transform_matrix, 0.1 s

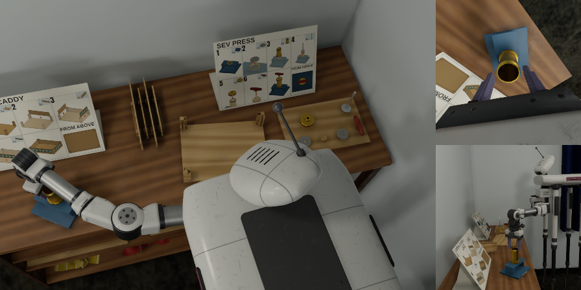R 536 606 174, 1 0 -100, -81 58 -1, 61. Base. Camera -166 280 1714, 40 -16 -90, -30 -95 4
matrix: -0.584 -0.812 0.008 0.536 -0.812 0.584 -0.005 0.606 -0.001 -0.010 -1.000 0.174; gripper: 0.061
base: 0.000 0.000 0.000

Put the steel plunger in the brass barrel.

matrix: -0.565 -0.825 0.008 0.540 -0.825 0.565 -0.005 0.590 -0.001 -0.010 -1.000 0.195; gripper: 0.034
